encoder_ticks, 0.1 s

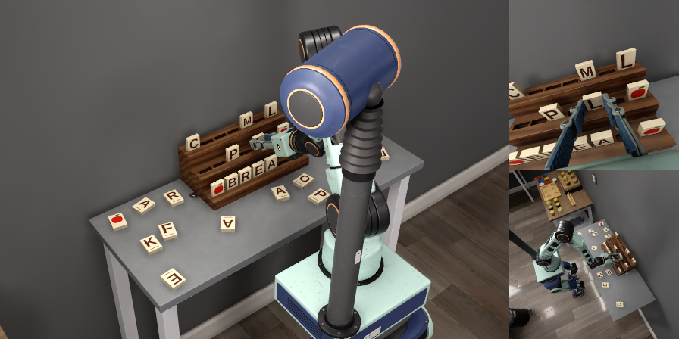R joints 17 37 -13 131 -37 -53 17, 582 -166 106, 87 2 -50, 2 -100 0, 39. Torso joints 383. Base. Camera -667 789 1245, 63 -47 -62, -59 -80 0
2237,2469,1895,3534,1630,1440,2239,39,383,0,0,2048

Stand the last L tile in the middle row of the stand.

2238,2468,1896,3532,1624,1447,2246,53,383,0,0,2048
